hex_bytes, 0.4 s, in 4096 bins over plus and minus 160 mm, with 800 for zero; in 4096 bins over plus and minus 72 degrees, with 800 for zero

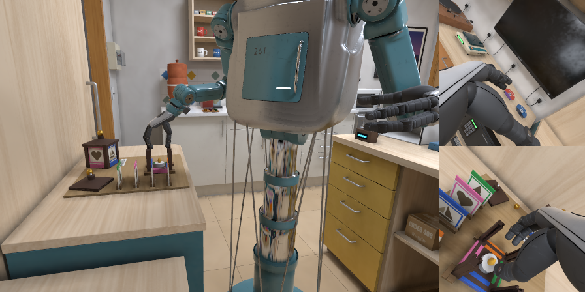R -236 259 1006, 0 100 0, -98 0 -22, 45, tips 15 17 124, 24 77 125, 6 77 125. L 255 49 446, -91 15 38, 36 -16 92, 96, tips 15 12 123, 21 -106 124, 4 -106 125. Base. Camera 375, 0 25 97, 100 -1 0

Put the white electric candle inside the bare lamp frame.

7C0809A2580080E8007727FF7EE800800812800800814800800800800800800800000800800800800800800800800800800800800
